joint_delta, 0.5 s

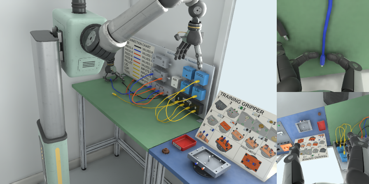R joints 151 44 -136 108 -80 39 50, 477 -312 1337, 0 0 -100, 0 100 0, 126, tips 0 -75 145, 23 74 147, 0 74 147, -23 74 147. L joints 70 58 -118 52 -42 14 78, 494 625 860, 8 4 -100, -96 28 -6, 20, tips 0 19 127, 23 -103 129, 0 -18 131, -23 -102 129. Torso joints 912. Base. Camera -313 -1207 1707, 46 78 -42, 87 -48 6

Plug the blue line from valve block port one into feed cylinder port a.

R498497500497500501499500t500500500i500500500m500500500 L494495500492505505501492t500497502i500500499m500505500r500500500 B500500500
